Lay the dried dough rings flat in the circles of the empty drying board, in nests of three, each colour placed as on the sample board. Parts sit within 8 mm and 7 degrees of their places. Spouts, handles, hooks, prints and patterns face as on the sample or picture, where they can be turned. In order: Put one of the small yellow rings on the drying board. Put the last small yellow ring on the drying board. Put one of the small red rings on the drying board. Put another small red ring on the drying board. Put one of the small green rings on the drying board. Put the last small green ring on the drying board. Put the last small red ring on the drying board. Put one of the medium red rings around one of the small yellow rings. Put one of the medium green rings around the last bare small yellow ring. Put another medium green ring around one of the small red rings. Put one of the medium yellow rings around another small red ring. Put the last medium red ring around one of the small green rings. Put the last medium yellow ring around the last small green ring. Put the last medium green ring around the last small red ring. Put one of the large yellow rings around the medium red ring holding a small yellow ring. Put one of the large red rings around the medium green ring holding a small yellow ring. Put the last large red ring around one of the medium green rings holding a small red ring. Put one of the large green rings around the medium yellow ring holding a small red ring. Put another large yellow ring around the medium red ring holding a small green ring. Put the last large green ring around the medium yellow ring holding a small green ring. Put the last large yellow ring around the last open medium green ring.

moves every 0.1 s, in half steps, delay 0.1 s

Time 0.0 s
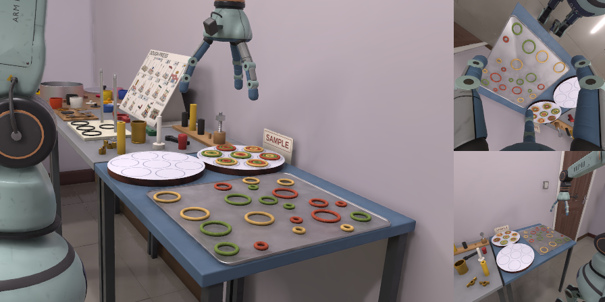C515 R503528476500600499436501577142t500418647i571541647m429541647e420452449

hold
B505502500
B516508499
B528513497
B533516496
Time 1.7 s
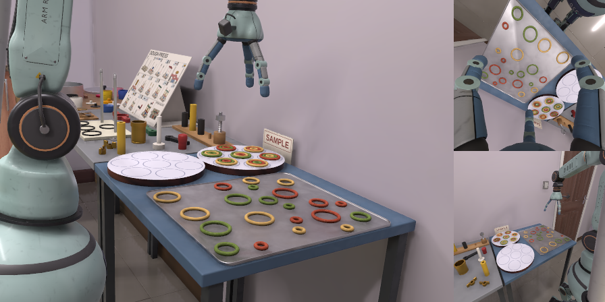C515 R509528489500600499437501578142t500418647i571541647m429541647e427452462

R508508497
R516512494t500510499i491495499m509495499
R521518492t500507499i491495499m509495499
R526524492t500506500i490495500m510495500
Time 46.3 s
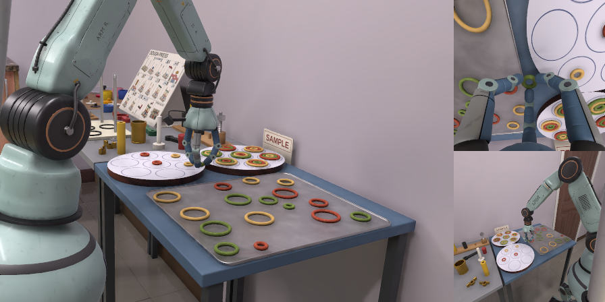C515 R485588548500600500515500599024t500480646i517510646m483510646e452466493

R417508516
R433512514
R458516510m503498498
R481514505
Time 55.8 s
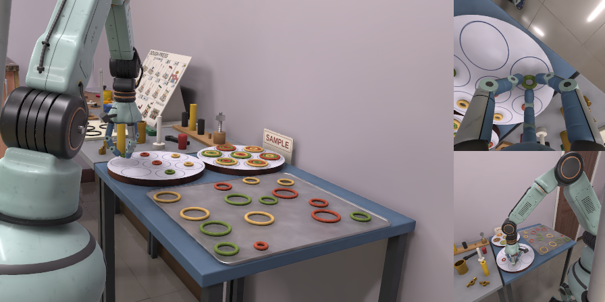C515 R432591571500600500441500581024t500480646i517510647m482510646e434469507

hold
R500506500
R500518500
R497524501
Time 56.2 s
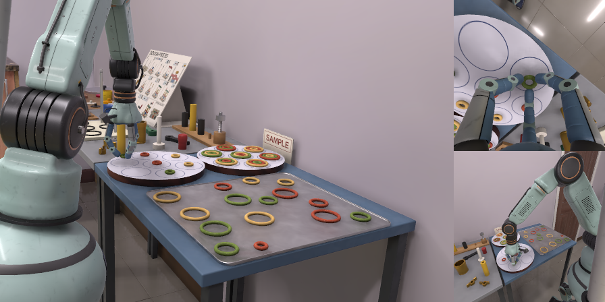C515 R432592571500600500441500581024t500480646i517510647m482510646e434469507

R499520502
R500512500
hold
R500502500
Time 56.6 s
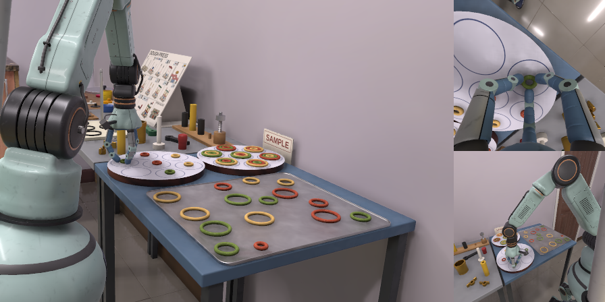C515 R432596571500600500441500581024t500480646i517510647m482510646e434471509

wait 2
R500500500t500501499i498499499m502500499
R500498500t500499500i499500500m500500501
Rt500498500i502501500m498501500
R500498500t500496500i504502500m496502500
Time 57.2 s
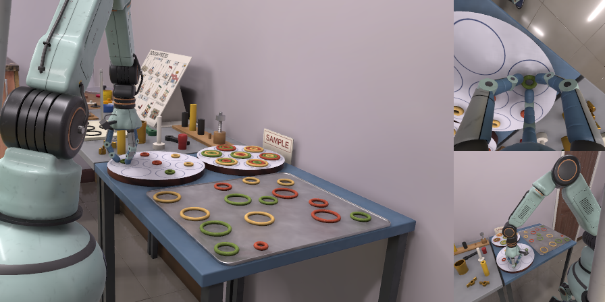C515 R432595571500600500441500581025t500479646i518510647m482510647e434471509

R500488500t500495500i505503500m495503500
R502474495m497502500
R520466474500504500500
R540468448500510500500
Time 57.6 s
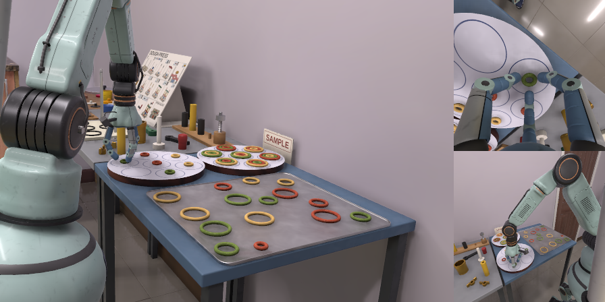C515 R432593571500600500441500581035t500474647i522512647m477513647e434469507

R555478428500516500500
R564488419498520499500
R568496414498522499500
R567500416500522500500
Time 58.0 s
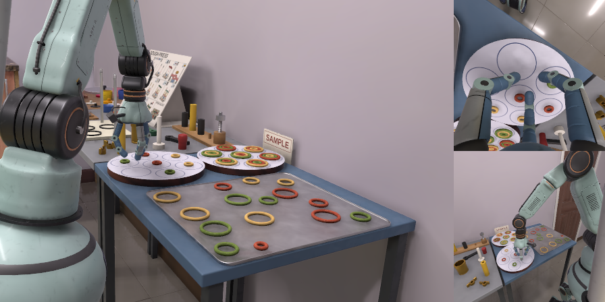C515 R443588556500600500450500587036t500474647i523513647m477513647e438463495

R568500414498522499500
R566500415498522499500
R566502413498522499500
R567500416498520499500
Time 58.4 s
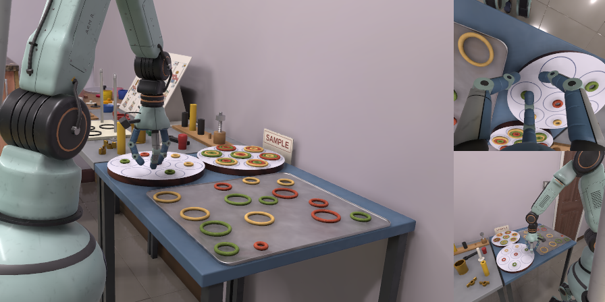C515 R456587540500600500463499593036t500474647i523513647m477513647e440458483

R568500414498520499500
R567500416498522499500
R568500414498522499500
R567500416499522497500
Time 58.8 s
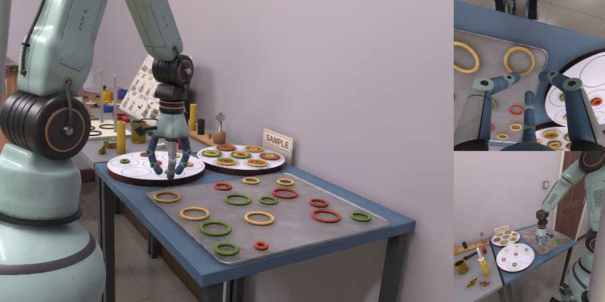C515 R472588519499600501480499598036t500474647i523513647m477513647e441456475

R568500414499522497500
R568500414498522499500
R570500415498522499500
R570500415498522499500
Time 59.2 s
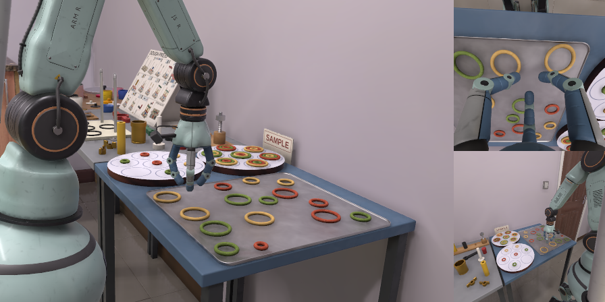C515 R487587501499600501496499600036t500474647i523513647m477513647e443456471

R569500417498520499500
R570500415496520498500
R570500415496522498500
R570502415498522499500
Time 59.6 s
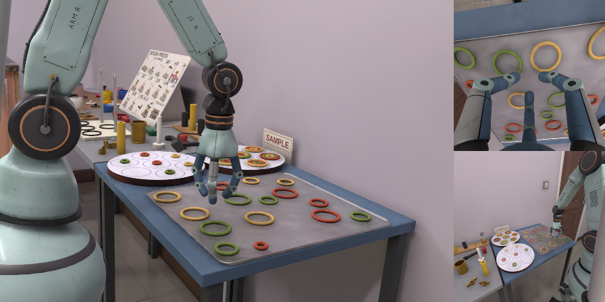C515 R502587482499600501512499599036t500474647i523513647m477513647e448457468

R570504415498522499500
R569508417498522499500
R563518425498520499500
R555530435498520499500
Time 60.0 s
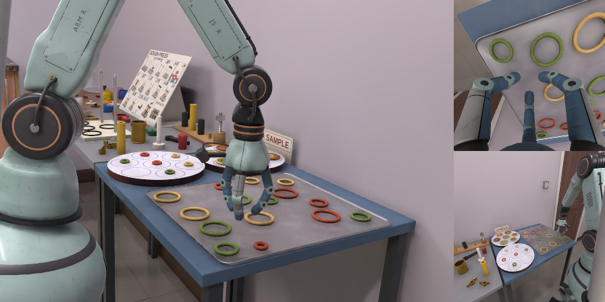C515 R516588464499600501529500596036t500474647i523513647m477513647e459460465

R536534459499518497500
R516530483499514497500
R504516495
hold
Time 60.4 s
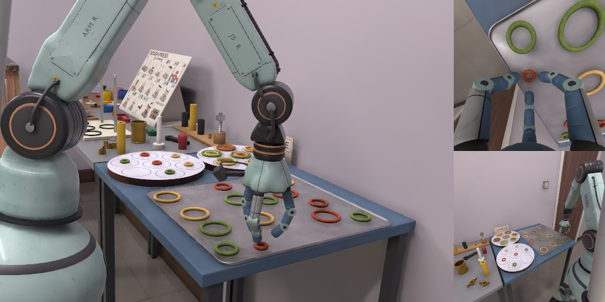C515 R524595454500600501541500591036t500474647i523513647m477513647e468465462

hold
hold
R499512502
R497522501
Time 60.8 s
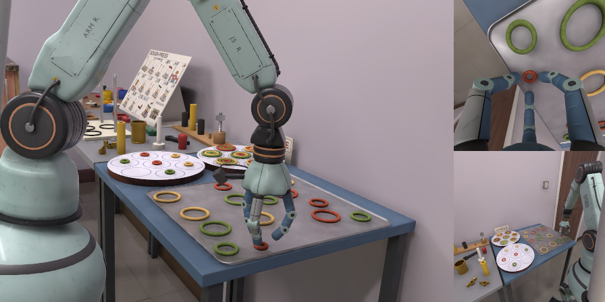C515 R524595454500600500541500591036t500474647i523513647m477513647e469465462

R498524499
R498518499
R500510500
hold
